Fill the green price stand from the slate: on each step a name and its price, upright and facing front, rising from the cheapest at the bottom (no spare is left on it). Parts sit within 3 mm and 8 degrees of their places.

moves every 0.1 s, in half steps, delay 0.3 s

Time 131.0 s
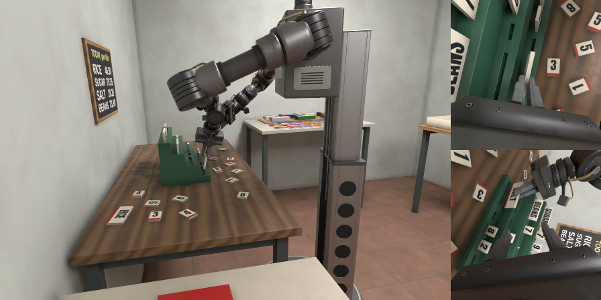C516 R487558570442544432497414448062e555510673 L474588535471589535596524518007e474513452

hold
hold
R500500500 L500502500
L500506500502500501500
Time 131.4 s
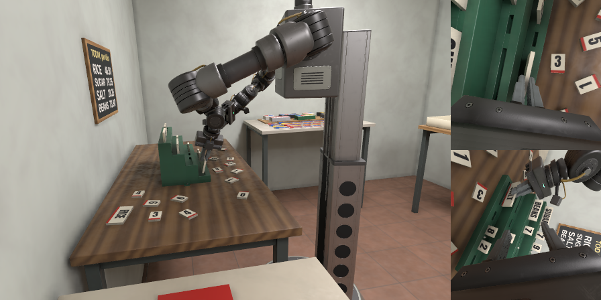C516 R487558570442544432497415448062e555510673 L473590535471589534595524517007e474514452

L503510499
L505508498
L505506494501500498500
L505506494502500496500
L501506494502500492500
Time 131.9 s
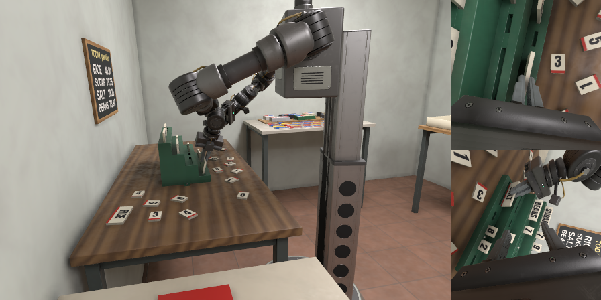C516 R487558570442544432497415448062e555510673 L474591535471589535595524518007e475515451

L497506496502500488500
L495504497502500483500
L494504499500500482500
L494504499499500481500
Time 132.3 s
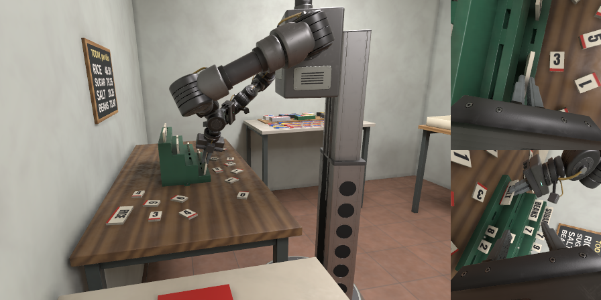C516 R487558570442544432497415448062e555510673 L474592534474590536596520518007e475516449

L496506500498500483500
L496506500498500483500
L495506502498500487500
L496504503497500492510
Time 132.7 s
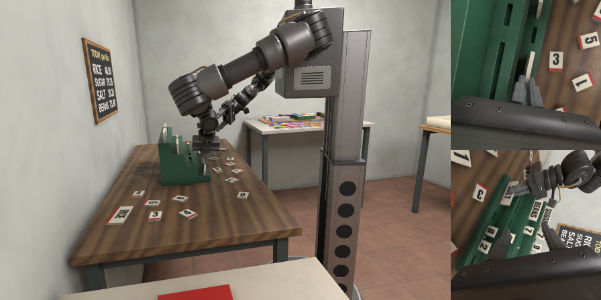C516 R487558570442544432497415448062e555510673 L473593534486592536598508518007e475514449

L499502502499500497508
hold
hold
hold
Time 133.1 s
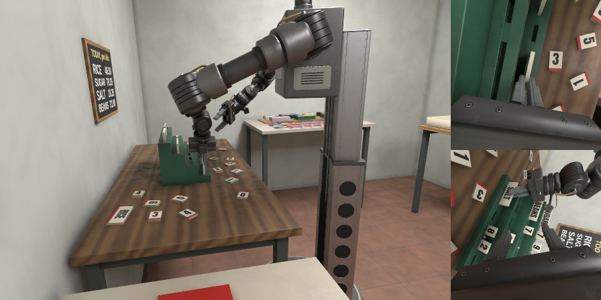C516 R487558570442544432497415448062e555510673 L472595534494594534598500518016e475514450

hold
hold
hold
hold
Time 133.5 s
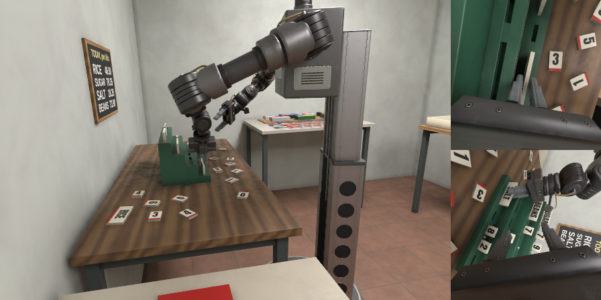C516 R487558570442544432497415448062e555510673 L472595534494594535598500518015e475514450

R500502509500500500485 L500492500
R498504521501500498500 L500482500
R495508545502502492500 L500464500
R491512565504506484500 L502448496
R489520591507510474500 L501436480
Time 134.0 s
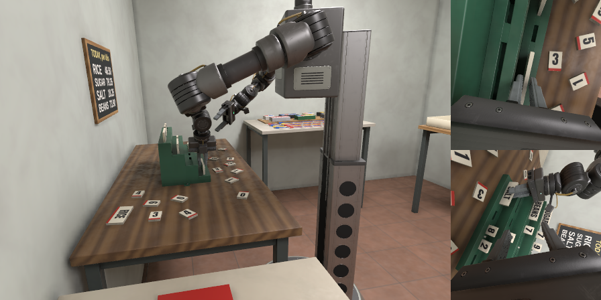C516 R486558572442544432496415448052e556509673 L472593534493594535598500518015e474513450

R486526608511512465500 L500432462500500500532
R486530621512516459500 L497440444
R487532629514520456500 L498452440
R486534635517524455500e497464505 L497466444
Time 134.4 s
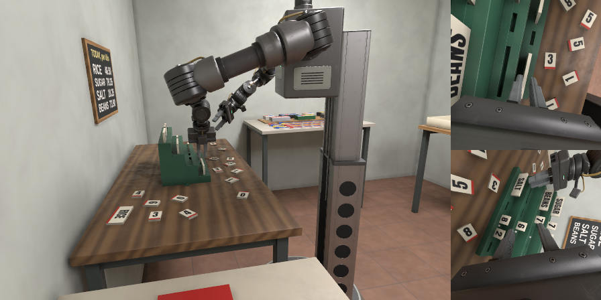C516 R484562590446556437479419445047e560498677 L472581530493594535598501518017e472505446

R485536637520526454500e483472502 L498478456
R485538637520526457500e474490498 L497486471
R485540637522528457500e463500494 L498492483
R487542633523528460500 L499496493
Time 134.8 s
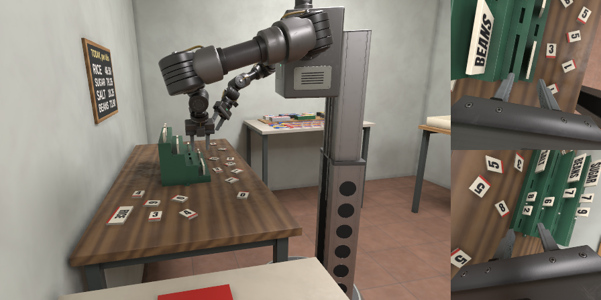C516 R481569617459578452447437443047e560490678 L472573519493593535598501518047e472500435

R487544633525530461500 L499500497
R489546630524530463500
R488546622524528467500
R489548612526524473500
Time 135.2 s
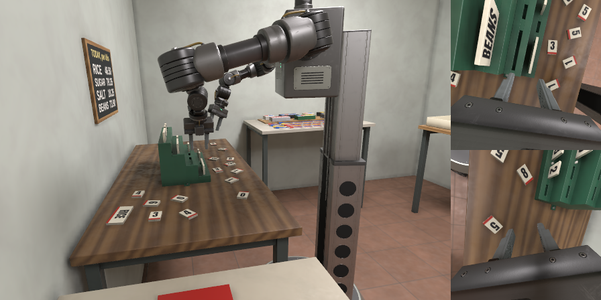C516 R479577645475593472422464450047e552491677 L471572517493594535598500518047e472499433

R490550605524522476500
R491550595521520482500
R491552581517516484500
R492550563515510490500
